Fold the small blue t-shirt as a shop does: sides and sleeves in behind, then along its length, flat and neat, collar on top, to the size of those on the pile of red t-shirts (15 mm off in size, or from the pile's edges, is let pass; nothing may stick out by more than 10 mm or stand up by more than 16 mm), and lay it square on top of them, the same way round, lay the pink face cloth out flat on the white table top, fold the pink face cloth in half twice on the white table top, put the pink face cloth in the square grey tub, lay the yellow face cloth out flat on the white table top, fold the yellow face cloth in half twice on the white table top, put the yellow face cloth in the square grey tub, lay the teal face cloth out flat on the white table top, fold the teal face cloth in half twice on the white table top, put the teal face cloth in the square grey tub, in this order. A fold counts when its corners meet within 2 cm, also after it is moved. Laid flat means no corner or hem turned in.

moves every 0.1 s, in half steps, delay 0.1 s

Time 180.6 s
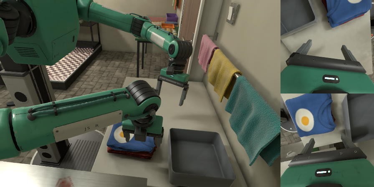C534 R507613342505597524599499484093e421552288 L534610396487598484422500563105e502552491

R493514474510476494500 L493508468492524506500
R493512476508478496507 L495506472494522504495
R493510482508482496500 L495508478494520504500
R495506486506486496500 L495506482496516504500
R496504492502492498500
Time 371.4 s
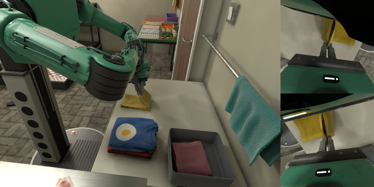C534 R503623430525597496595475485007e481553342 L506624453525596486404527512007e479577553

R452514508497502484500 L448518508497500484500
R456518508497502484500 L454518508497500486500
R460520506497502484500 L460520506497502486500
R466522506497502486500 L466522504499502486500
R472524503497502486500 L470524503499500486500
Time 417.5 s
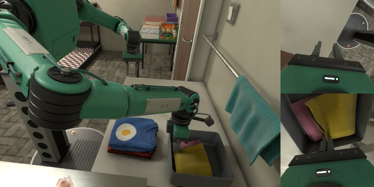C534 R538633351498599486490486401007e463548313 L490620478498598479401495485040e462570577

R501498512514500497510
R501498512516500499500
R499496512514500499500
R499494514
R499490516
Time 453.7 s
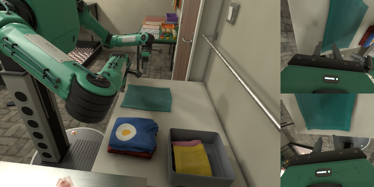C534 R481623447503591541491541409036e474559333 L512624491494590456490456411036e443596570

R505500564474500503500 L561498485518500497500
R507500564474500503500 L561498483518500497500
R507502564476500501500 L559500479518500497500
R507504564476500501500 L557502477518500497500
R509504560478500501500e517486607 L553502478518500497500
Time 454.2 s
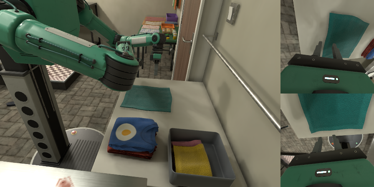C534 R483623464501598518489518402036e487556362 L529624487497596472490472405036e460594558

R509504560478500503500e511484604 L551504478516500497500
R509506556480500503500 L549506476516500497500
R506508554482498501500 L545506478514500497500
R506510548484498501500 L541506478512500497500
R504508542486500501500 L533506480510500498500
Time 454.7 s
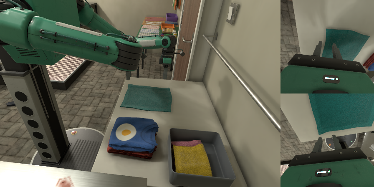C534 R486625478499600500489500401036e489554389 L542626482498599485490485402036e473591546

R501504524 L519504487508500498500
R498500508496500500500
hold
hold
R500498498502500498500
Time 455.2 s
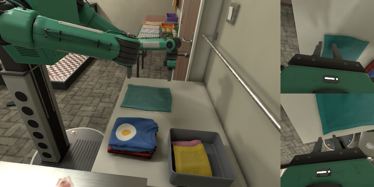C534 R487627486498600491490490401036e487554400 L548628479499600492490492401036e477589541

hold
R498502498 L498502498
R496510498 L496510496
R496518498 L496518496
R496522500 L498522496
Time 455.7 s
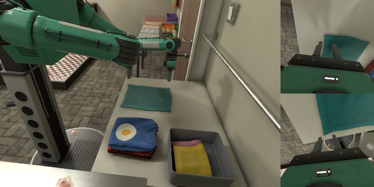C534 R487628486499600491490491401036e487555399 L548628479499600491490491401036e477590541

R496526500 L498526496
R496530502 L498530496
R496532500 L498532496
R496532500e494512508 L498532496
R496530498 L496530498
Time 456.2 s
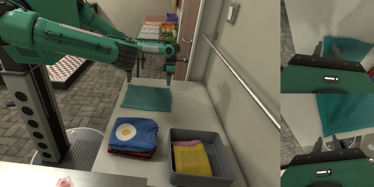C534 R487636486499600491490491401036e486559401 L548636478499600491490491401036e475592539

R496528500 L496528498500500500500
R496526498 L498524498
R498520498 L498520498
R500512498 L498514500
hold
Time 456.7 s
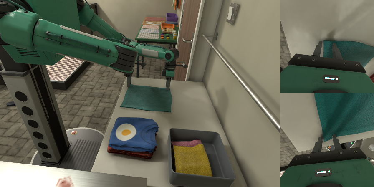C534 R486643486499600491490491401036e484562402 L548644478499600491490491401036e474594538

hold
R498502496500500500495 L498500496500500500495
R498502494500500500490 L498500494500500500490
R498502492 L498502492
R498502490500500500495 L498500492500500500495
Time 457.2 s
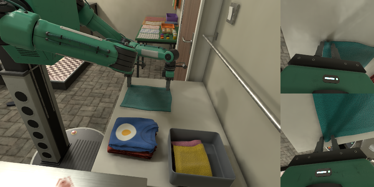C534 R486644486499600491490491401026e484563402 L548645478499600491490491401026e474594538

R498502490 L498500490
R498502492500500500495 L498502492500500500495
R498502492 L498502492
R498504492500500502496 L496504494502500500496
R498502492 L496502492
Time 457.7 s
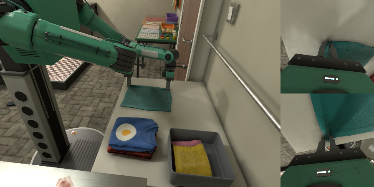C534 R486644484499600491490491401016e484563400 L548644476499600491490491401016e474595537

R498504492500500500494 L498504494500500500494
R498504490500500500494 L498504492500500500494
R498504490 L498504494
L498504494
hold
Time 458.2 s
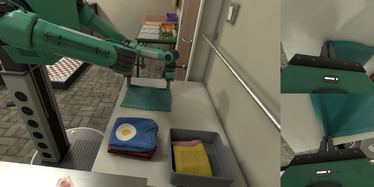C534 R486644483499600491490491401005e485563399 L548644475499600491490491401005e474595536

R498504494500500500490 L498504498500500500490
hold
hold
R500496496502502500500 L498494498504500500500
R500486494506502500500 L498486496508500500500
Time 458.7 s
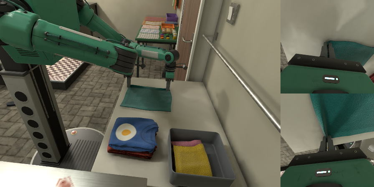C534 R486644483499600491490491401005e485563398 L548644475499600491489491401004e474595536

R498476492508500500500 L498476494510500500500
R496470492510500500500 L496468490510500498500
R495468488510500500500 L495466488510500498500
R497468484512500499500e510482461 L495468484510500500500
R497466478512500499500e510482454 L497466478512500499500
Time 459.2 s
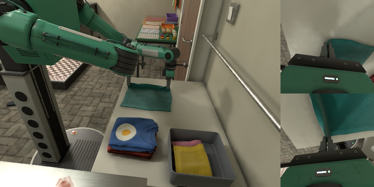C534 R486639481499600497489497401005e486561392 L547640473500600497489497401004e477593534

R497466474512500499500 L495466472514500499500
R495468468514500497500 L494466466514500499500
R494470462514500497500 L494466462514500497500
R492472456514500499500 L492470458514500497500
R494474454514500499500 L492474450516500499500
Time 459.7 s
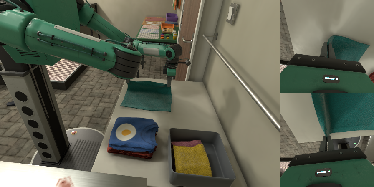C534 R485630474501600509490509401005e488557378 L547631466501600510489510401004e482590527

R494480448516500499500 L492480446516500499500
R493484444516500499500e486496417 L493482444516500497500
R491490442516500499500e482496415 L491488442516500497500
R491494442514500497500 L491492440514500497500
R491500442514500497500 L491500442514500499500
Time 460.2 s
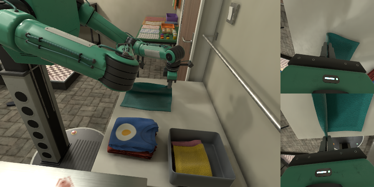C534 R484625460502597523490523403005e485556356 L545626452503597523490523403004e487586512

R493504444516500499500 L493502444516500497500
R494510448516500499500 L492508448516500497500
R492514452514502499500 L492512452514500497500
R492518458514500497500 L494516456514500497500
R494522462514500497500 L494520462514500497500
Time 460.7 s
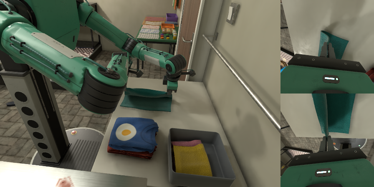C534 R482627446503593536490536407005e476559336 L543628438504593536490536407004e489583495

R494524466514500499500e464510452 L493522468512500499500
R495524472512500499500 L495524474512500499500
R495524480512500497500 L495524480512500497500
R495524484512500497500 L495522484512500497500
R496524490510500500500 L497522488510500498500
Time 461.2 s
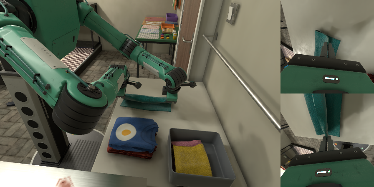C534 R481633437505588546491547412005e467563323 L542634429505588547491547412004e487581481

R498522492510500500500 L498520492508500500500
R498520496508500500500 L498518498508500500500
R498516498508500498500 L498514500508500498500
R498510502 L498508502
hold
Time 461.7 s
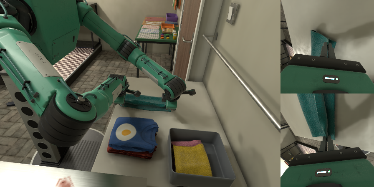C534 R481639435505585553491553416005e461566319 L542639427505585553491553416004e485580472

L498498504
hold
hold
hold
R498498504
L498498504
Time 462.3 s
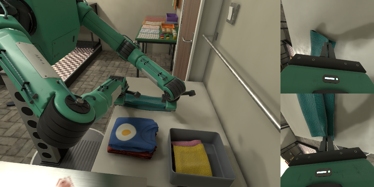C534 R481640435506584554492554417005e461567319 L542640427506584554492554417004e485580472

hold
hold
L496498502
hold
hold
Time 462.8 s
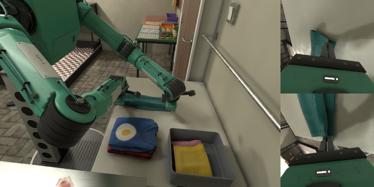C534 R481640436506584554492554417005e461567319 L542640427506584554492554417004e485580472

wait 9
R498492504 L498492502
R498484504 L498484504
R498480506 L498480506
R498480510 L498482506
R499486514 L498488506
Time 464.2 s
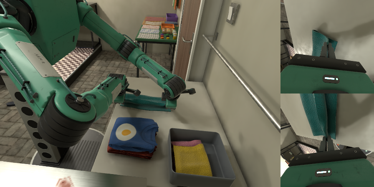C534 R481637436506584554492554416005e461566319 L542638427506584554492554416004e486580474

R501492518 L498492508
R499498518 L496498510
R499504514e511500514 L496502510
R496510508 L498508506
R498514502 L498512500
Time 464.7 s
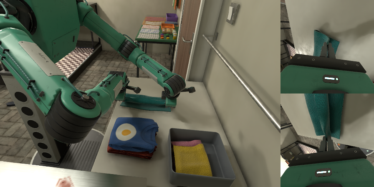C534 R481636439506584554492554416005e463566321 L542637429506584554492554417004e486580476

R496516498 L498512498
R498514496 L498510498
R498508496 L498506500
hold
R498500502
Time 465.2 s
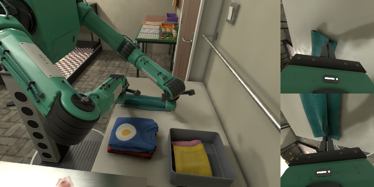C534 R481640439506584554492554417005e463568321 L542640428506584554492554417004e485581474

hold
hold
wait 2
R498490504496500502500 L498494502496500502500e504494504
R498482506490500502500 L498488504492500502500e509496518
R500476510486500501500 L498484510488500501500e511500532
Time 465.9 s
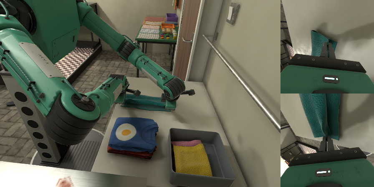C534 R481639439505584553491554416005e463568322 L542640428505584553491554416004e486580474

R501472516486500501500 L499480514488500501500e508504536
R501470520488500501500 L501476514488500501500
R501470522492500500500 L501476516490500500500
R503474522 L501476518
R503478522 L501480518
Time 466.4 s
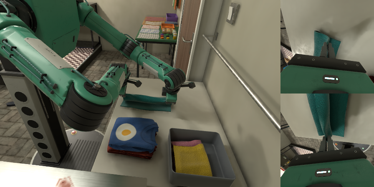C534 R482633443504590544491544411005e470563328 L542635431505590544491545411004e488582484

R500490508502500500500 L500488508502500500500
R500500494506500500500 L498496498506500500500
R497510486510500500500 L496502490510500500500
R497514484512500497500 L495506488512500499500
R497518484512500497500 L496510490512500499500
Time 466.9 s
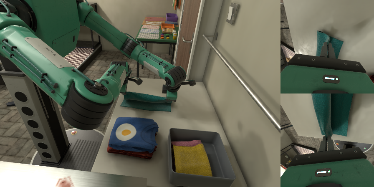C534 R482631444504588547491547412005e469564327 L543633432505588547491548413004e488581484

R495520484512500499500 L496512490512500497500
R495522486 L498516492
R498524490 L498520492
R498524494e496506498 L498522496
R498522496e496506498 L496520498
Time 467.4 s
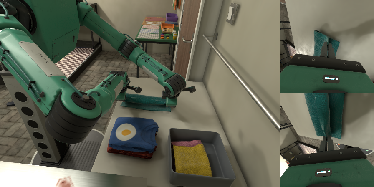C534 R482636440505584554491554416005e463567322 L542637429506584554491554416004e487580476

R500512498e498502498 L498510500
hold
hold
hold
R496486504498500500500 L498486506498500500500
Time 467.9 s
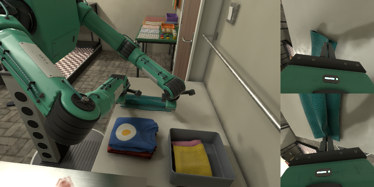C534 R482640438505584554491554416005e463568322 L542640428506584554491554416004e486580474

R496472506494500500500 L498472508494500500500
R498462508490500500500 L499462512490500500500
R499460512486500501500 L499460516488500503500
R499458518486500501500e537468532 L499460522486500503500
R501458524484500503500 L501458526486500501500
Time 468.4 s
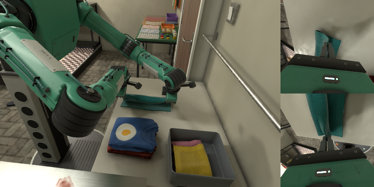C534 R482632440505588547491547412005e467564324 L542633431505588547491547412004e488581481

R501458530482500503500 L502458534484500501500
R502460540482500503500 L502460542482500503500
R502466548482500501500 L502468548482500503500e507502568
R504476550480500501500 L502478552482500503500e509494572
R504486552482500501500 L504484554482500503500e512484580
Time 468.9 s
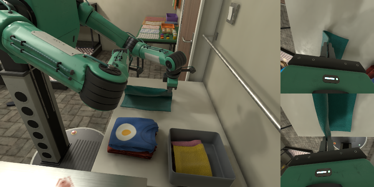C534 R483623448503594534490534407005e478557338 L543624439504594535490535407004e490582498

R504492554482500501500 L505488556482498503500e512478584
R502496552484500501500 L502494552484498501500e508476580
R502500548486500501500 L502500550486500501500e503480572
R502508542490500500500 L502508544488500503500e495492556
R502516536492500500500 L502514538490500502500
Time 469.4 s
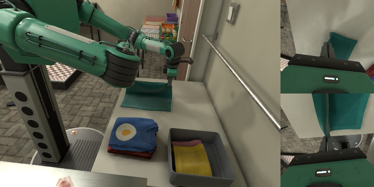C534 R484622463502598519490519402005e487553359 L545622454502598520490520403004e492577519

R501518530492500500500 L501518530492500500500
R499518522494500500500 L501518522494500500500
R496510504500500500500 L498510502498500500500
R495502482506500500500 L495500482504500500500
R494498466510500500500 L494498464510500498500
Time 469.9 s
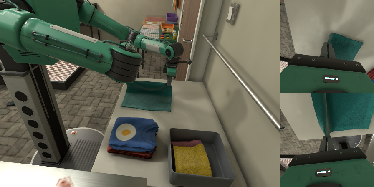C534 R485626468501599515490515402005e488555369 L545626460501599515490515402004e489579526

R496498460510500500500 L494498460512500497500
R494500460512500497500e487502441 L494498458512500497500
R492500458514500497500 L492500458512500499500
R492502456514500499500 L492502454514500499500
R494506452516500499500 L494504450516500497500
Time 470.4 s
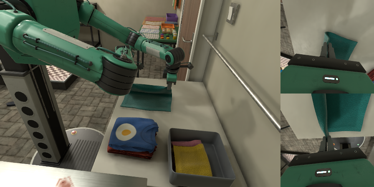C534 R483626458503597526490526404005e485557354 L544627449502597526490526404004e492578515

R494510452518500499500 L494508450518500497500
R494512454518500497500 L494512454518500497500
R494518460516500497500 L492516458516500497500
R494522464516500499500e461514440 L494520462516500497500
R495524468516500499500e464512448 L495522468516500497500
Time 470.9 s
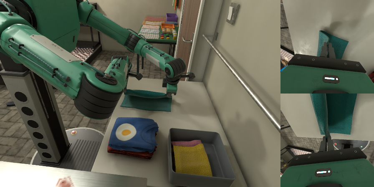C534 R482630446504592540491540409005e475561335 L543630437504592540491540409004e493577497

R495524474514500497500 L497522474514500497500
R495524480512500497500 L495522480510500500500
R495520488510500500500 L497520486508500500500
R498512494 L498512494
hold
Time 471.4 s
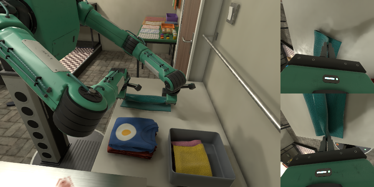C534 R482636440505587550491550414005e467565325 L542637431505587549491550414004e491576483

hold
hold
L498498500502500500500
hold
hold
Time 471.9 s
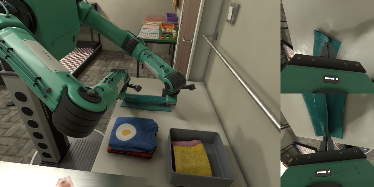C534 R482636440505587550491550414005e466565324 L542637431505587550491550414004e491576482

hold
R498502500502500498500 L496500500
R498506496504500498500 L496506498504500500500
R498512492506500500500 L496510494506500500500
R498512492506500500500 L498510492506500498500
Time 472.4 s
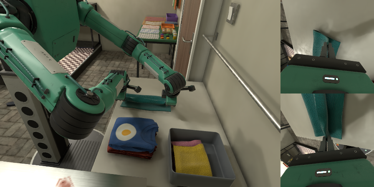C534 R482637440505586551491551415005e465566323 L542638430505586551491551415004e490576481

R496512494506500500500 L498510492506500498500
R496510494 L498508496
R498506498502500500500 L498504500
hold
R498498502
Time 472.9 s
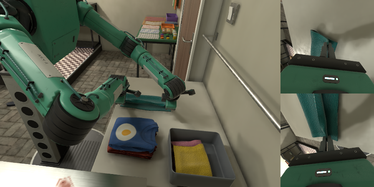C534 R481640438505584554491554416005e463567321 L542640428506584554492554416004e489576476

hold
hold
hold
R498498500500500500510 L496496498500500500510
R498496496500500500520 L496496496500500500520
R498494494 L498494494
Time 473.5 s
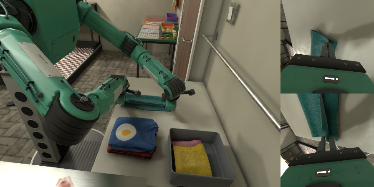C534 R481640437505584554491554416023e462567321 L542640428505584554492554416014e489576475

R498494492 L498494492
R498496492494500500500 L498494492494500500500
R498498492488500501500 L496496492488500501500
R498498492486500501500 L498498494486500501500e505496514
R498498492486500501500 L498498494488500501500
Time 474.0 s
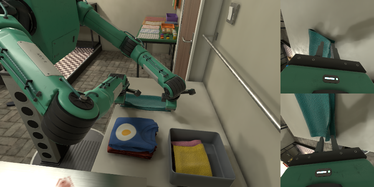C534 R481639435505587550491550414025e463566320 L541640425505587549491550414024e489576475

L498498494492500500500
R496498500496500500500
L498498502
R498498502
hold
hold
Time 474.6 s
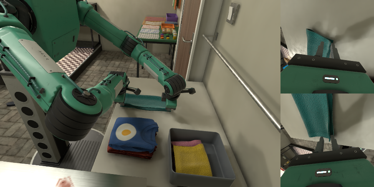C534 R481639434504589545491545411025e464564321 L541640424505589545491546411024e489575477

hold
hold
L498496504
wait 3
R498500500494500500500 L498500500494500500500
R498502500488500501500 L498502498486500503500
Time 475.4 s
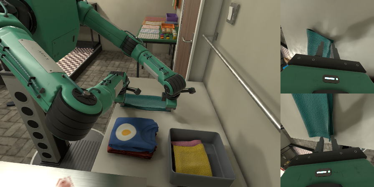C534 R481639434504589545491545411025e464564321 L541639424505589545491546411024e490575478

R498502498484500501500 L498504498482500503500
R498502496482500503500 L498504496482500501500
R498502494482500503500e525484525 L496502494482500501500
R498502490480500501500 L496502490480502501500
R495502488480500501500 L498502490480500503500
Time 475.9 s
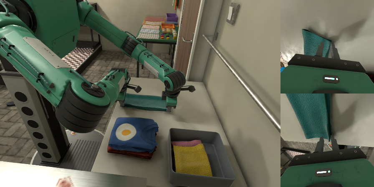C534 R481640433503594533490533406025e469562326 L541640423503595532491532406024e490578484

R497502488478500503500 L497502488480500503500
R497502484478500503500 L495502484478500501500
R497502480478500503500 L495504482478500501500
R495500480482500501500 L497500480482500501500
R495496482484500501500 L497494480484500501500
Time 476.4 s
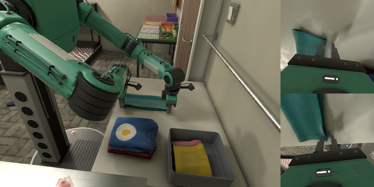C534 R480641429501599516490516402025e474559332 L541641420502599516490516402024e489582489

R495484484 L495482486
R498468490 L496468490
R498456492e504470490 L498454492
R498454494 L498452494
R498470498 L498468500
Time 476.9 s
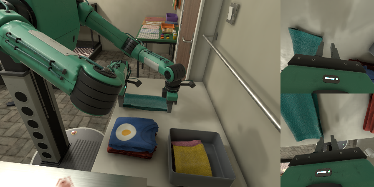C534 R480636425501600507489507401025e476554332 L540637415501600507490507401024e489581490

hold
R498498502 L498498502
hold
hold
hold
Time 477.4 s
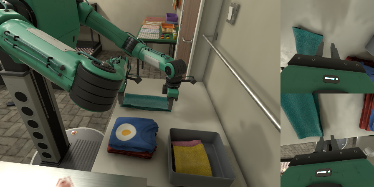C534 R480631424500600507489507401025e476552331 L541632415501600507490507401024e490580490

hold
L498498500
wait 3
R502494498498494500500 L498494510498508502500
R506490494498486500500 L499490520498514502500e507492520
R510486492498480500500 L501488528498518500500e509492530
R512486489498478498500 L501486530498522500504
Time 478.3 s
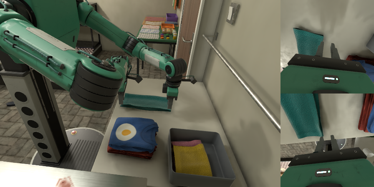C534 R481631423500600506494506400025e476551331 L541631416500600506485506401024e491580492

R514484489498476498500 L502486534498524502500
R518482489498474498505 L502484536498526502500
R524482489498470500500 L502484538496530502500
R526484491498468500500 L502482538496532500504
R530484491496466498500 L502484538496534500500
